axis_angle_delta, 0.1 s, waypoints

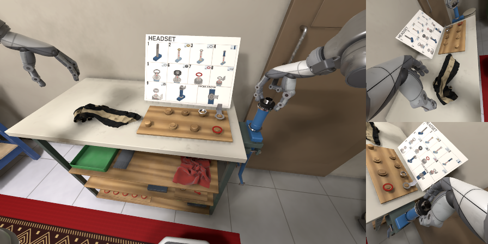R 545 -239 134, 0 0 -100, 87 50 0, 49, tips 13 18 134, 26 83 136, 7 83 135, -11 44 71. L 554 481 177, 0 0 -100, -64 77 0, 81, tips 11 -2 134, 25 -100 136, 7 -100 135, -11 -100 131. Base. Head 5 42. Camera 137 8 391, 74 7 -67, 9 -100 0

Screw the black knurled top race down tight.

right position: 0.0 0.1 -0.2; rotation: 0.00 0.00 -1.00 5.0; gripper: 3.9; thumb: 0.1 0.5 0.0; index: 0.0 -0.6 0.0; middle: 0.0 -0.4 0.0; ring: 0.0 0.0 -0.1
left position: 0.0 0.0 0.0; rotation: -0.50 0.05 -0.87 0.2; gripper: 8.1; thumb: 0.0 0.1 0.0; index: 0.0 0.0 0.0; middle: 0.0 0.0 0.0; ring: 0.0 0.0 0.0
base: 0.0 0.0 0.0
head: 0.5 -0.5
